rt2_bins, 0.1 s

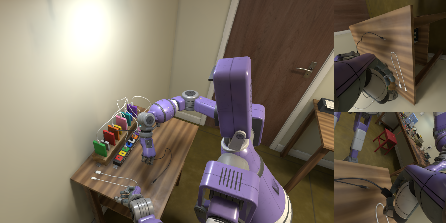R 450 24 143, 20 17 -97, -74 68 -4, 4, tips 18 33 107, 18 59 108, 6 45 63, -10 43 56. L 459 246 165, 88 5 -48, 21 85 48, 20, tips 15 -29 124, 24 -64 125, 7 -64 125, -10 -40 66. Base. Camera 176 589 1049, 24 -71 -66, -92 -38 8

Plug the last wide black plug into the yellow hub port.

0 129 124 145 136 121 110 255 128 128 128 128 128 128 128 128 128 128 128 128 128 128 128 128 128 128 202 128 128 128 128 128 128 128 128 128 128 128 128 128 128 128
